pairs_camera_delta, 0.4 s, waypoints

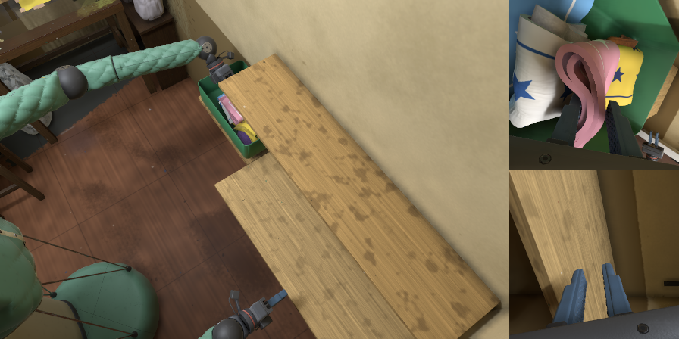R 85 398 1154, 78 -37 51, 24 -58 -78, 20. L -83 -300 1472, 50 79 37, 44 14 -89, 29. Base. Camera 2079, -2 -43 -90

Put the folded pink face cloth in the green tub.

R: position x=+0 y=+0 z=+0 | L: position x=-1 y=-2 z=-2 rotation rx=-0.1 ry=-0.1 rz=+0.1 grip=+30 | base forward=+0 left=+0 turn_left=+0.0
